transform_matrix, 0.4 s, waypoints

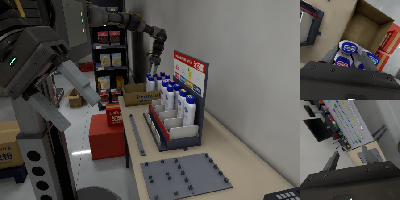R 310 -563 475, 63 -14 -77, -75 16 -64, 70. L 437 624 234, -24 -12 -96, -43 90 0, 72. Base. Camera 430 -843 607, -1 93 -38, 100 0 -1
right matrix: -0.215 -0.749 0.627 0.310 -0.977 0.164 -0.138 -0.563 0.001 -0.642 -0.766 0.475; gripper: 0.070
left matrix: -0.869 -0.433 -0.241 0.437 -0.417 0.901 -0.115 0.624 0.268 0.000 -0.964 0.234; gripper: 0.072
base: 0.000 0.000 0.000

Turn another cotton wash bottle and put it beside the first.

right matrix: -0.214 -0.749 0.627 0.312 -0.977 0.164 -0.138 -0.563 0.001 -0.642 -0.767 0.475
left matrix: -0.868 -0.433 -0.242 0.433 -0.417 0.901 -0.115 0.620 0.267 0.001 -0.964 0.193
